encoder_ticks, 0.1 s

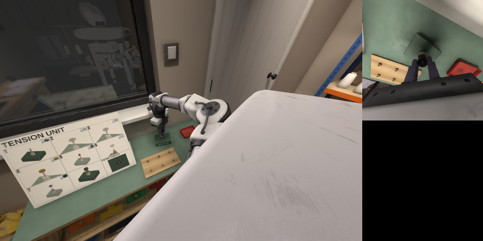R joints 81 110 -110 82 -66 74 160, 669 -405 90, 0 0 -100, 24 -97 0, 23. Torso joints 605. Base. Camera 225 -66 609, 50 -60 -62, -76 -64 0
2971,3303,791,2978,1296,2891,3865,23,605,0,0,2048

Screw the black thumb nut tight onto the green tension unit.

2971,3303,790,2979,1296,2890,3871,38,605,0,0,2048
